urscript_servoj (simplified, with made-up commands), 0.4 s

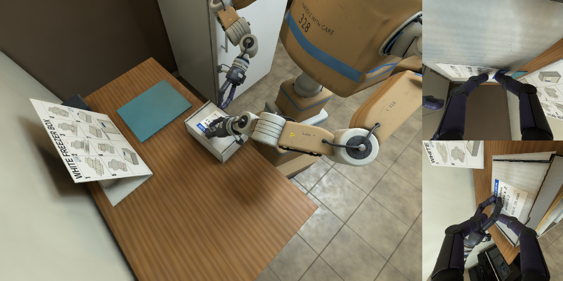R joints 64 22 -82 114 -28 -61 -78, 469 14 974, 72 48 -50, -48 -18 -86, 18, tips 0 -17 146, 0 17 147. L joints 66 24 -65 77 -52 -12 -26, 543 55 917, 37 -61 -70, 86 51 1, 11, tips 0 12 145, 0 -15 147. Torso joints 508. Base. Camera 647 437 1574, -12 -44 -89, -91 40 -8
right: servoj([1.1227, 0.3826, -1.4231, 1.9869, -0.4933, -1.0618, -1.3661])
right: rq_move(219)
right: set_thumb([0.000, -0.017, 0.146])
right: set_index([0.000, 0.017, 0.147])
left: servoj([1.1463, 0.4163, -1.1284, 1.3406, -0.9119, -0.2076, -0.4482])
left: rq_move(233)
left: set_thumb([0.000, 0.012, 0.145])
left: set_index([0.000, -0.015, 0.147])
set_torso([0.508])
set_base([0.000, 0.000, 0.0000])

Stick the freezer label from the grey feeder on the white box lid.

right: servoj([1.0117, 0.5395, -1.5321, 2.1224, -0.2336, -0.9432, -1.5632])
right: set_index([0.000, 0.017, 0.146])
left: servoj([1.1649, 0.3816, -1.1420, 1.2421, -0.9142, -0.1646, -0.4837])
left: rq_move(231)
left: set_thumb([0.000, 0.014, 0.146])
